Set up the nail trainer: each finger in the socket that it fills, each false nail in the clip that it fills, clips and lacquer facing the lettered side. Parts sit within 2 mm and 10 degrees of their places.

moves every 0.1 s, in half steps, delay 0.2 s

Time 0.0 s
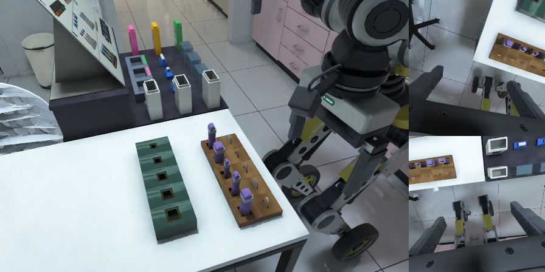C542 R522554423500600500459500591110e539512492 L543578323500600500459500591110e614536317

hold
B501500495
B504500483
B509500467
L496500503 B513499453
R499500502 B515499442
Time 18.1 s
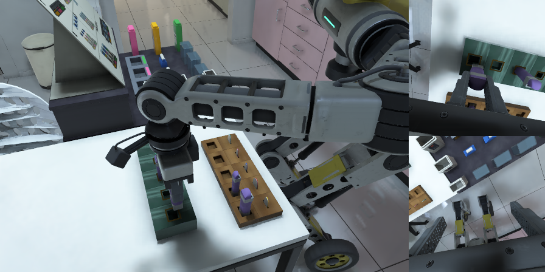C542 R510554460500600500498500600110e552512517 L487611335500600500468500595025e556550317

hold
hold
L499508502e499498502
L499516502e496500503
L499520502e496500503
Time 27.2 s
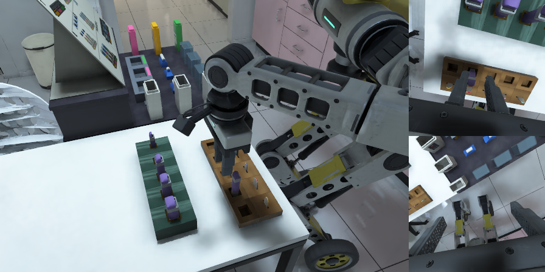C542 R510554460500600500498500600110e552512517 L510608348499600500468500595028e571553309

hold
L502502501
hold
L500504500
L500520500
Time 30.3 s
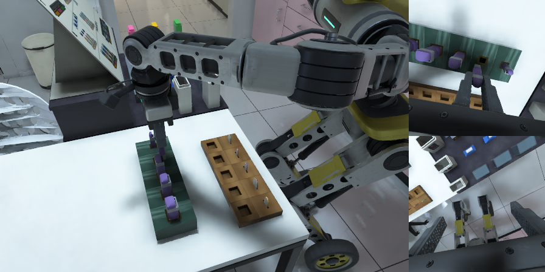C542 R510554460500600500498500600110e552512517 L475609368500600500468500595016e540547334

L498500499
hold
L500500500
L500506500
L500514500
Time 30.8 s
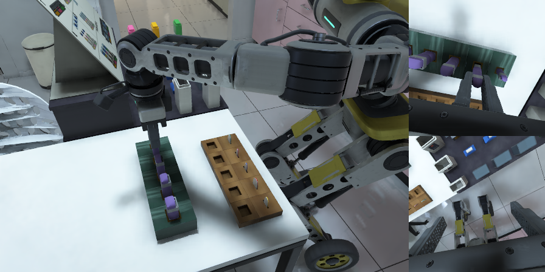C542 R510554460500600500498500600110e552512517 L473610368500600500468500595016e537549337

L501520498
L503522499e500500500
L500520500
L500514500
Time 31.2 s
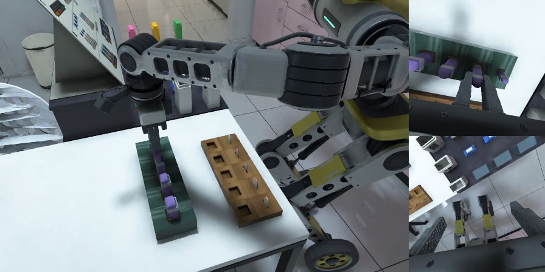C542 R510554460500600500498500600110e552512517 L472613368500600500468500595016e537550336

L500508500
hold
hold
L500500500500500500510
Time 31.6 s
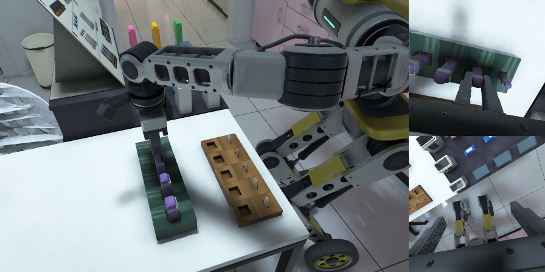C542 R510554460500600500498500600110e552512517 L473616368500600500468500595016e537550337

hold
hold
hold
hold
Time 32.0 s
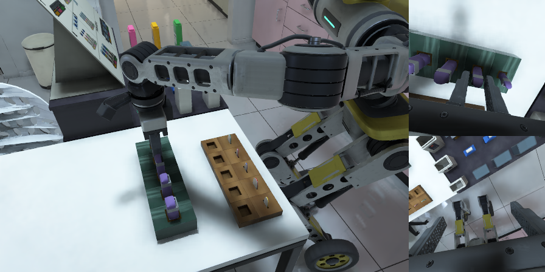C542 R510554460500600500498500600110e552512517 L473616368500600500468500595026e537550337

hold
L504470502
L512442504500496500500
L536448517500476500500
L562472529500452500488
L572494535501434498500
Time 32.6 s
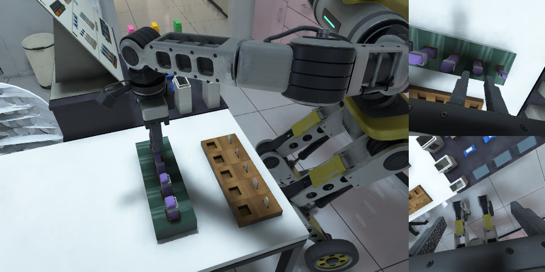C542 R510554460500600500498500600110e552512517 L475608369499600500465500594026e538547336

L572508535501424498500
L570518534501422498500e522482485
L570522534500422500500e519482490
L570526535500422500500e514490491
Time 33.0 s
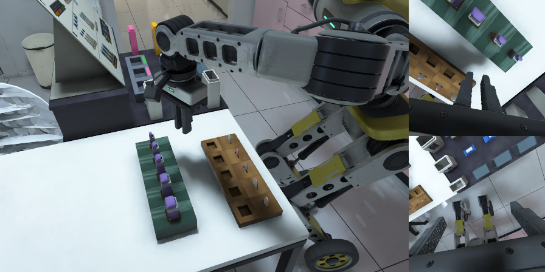C542 R510554460500600500498500600110e552512517 L488607376500600500429500570014e544543331

L568530534501420498500e509490496
L565534531501420498500e506488501
L563536532500424500500
L554538527500438500500
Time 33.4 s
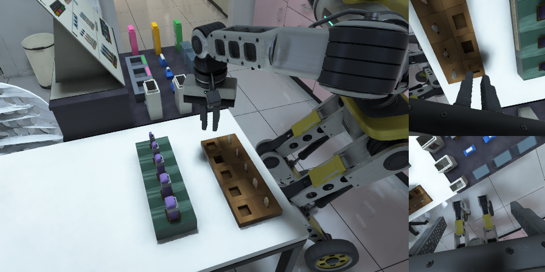C542 R510554460500600500498500600110e552512517 L506614384500600500400500510014e547540329

L541536520501456498500
L524522511503478499500e495512497
Le498512495
L502500501500498500500
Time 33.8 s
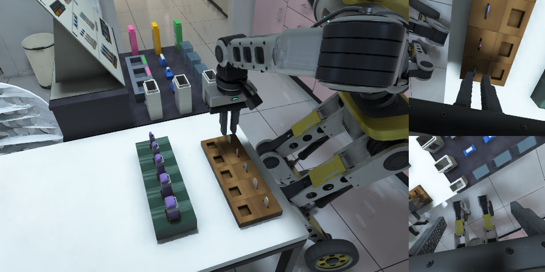C542 R510554460500600500498500600110e552512517 L516621389500600500404500471014e547539330

hold
L500500500
hold
hold
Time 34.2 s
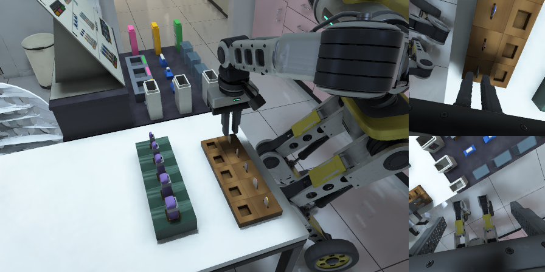C542 R510554460500600500498500600110e552512517 L517622390500600500405500468014e547540330

hold
L497500501
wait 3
L502510501
L503518499
